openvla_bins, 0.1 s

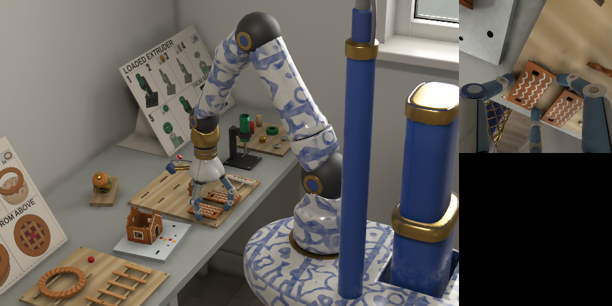R -57 139 1997, 2 90 44, 47 -40 79, 78, tips 0 -47 147, 41 24 146, -41 24 147. Base. Camera 1085, -4 -88 -48

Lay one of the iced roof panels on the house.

128 128 128 128 128 128 107 128 132 128 124 126 128 131 126 128 128 128 128
